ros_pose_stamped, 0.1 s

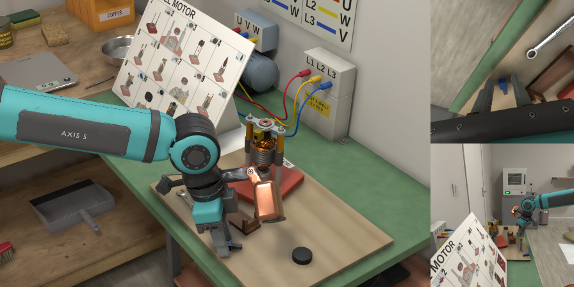R 544 -161 28, 21 -12 -97, 50 87 0, 34. Camera 175 -961 853, 33 76 -56, 92 -40 0
pose: {position: {x: 0.5437, y: -0.1611, z: 0.0282}, orientation: {x: 0.257, y: 0.959, z: -0.034, w: 0.117}}
gripper: {position: 0.0335}

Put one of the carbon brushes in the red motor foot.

pose: {position: {x: 0.5439, y: -0.1610, z: 0.0280}, orientation: {x: 0.257, y: 0.959, z: -0.033, w: 0.117}}
gripper: {position: 0.0000}
